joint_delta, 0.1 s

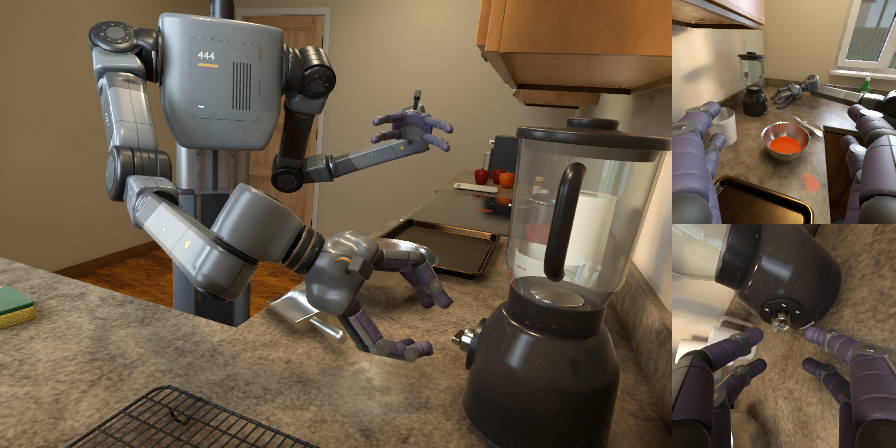R joints 42 -5 -16 46 -116 62 -103, 796 168 99, 25 83 -49, 33 -55 -77, 48, tips 22 -34 176, 22 33 176, -22 33 176, -22 -33 176. L joints -35 -5 76 131 -62 92 -157, 288 426 321, 85 -51 -13, -52 -86 2, 151, tips 22 88 176, 22 -88 176, -22 -88 176, -22 88 176. Torso joints 760. Camera 1263 -165 372, -89 37 -25, 37 93 7

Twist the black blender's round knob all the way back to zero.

R504496499492500496497490t500506499i500490497m500490497r500510497
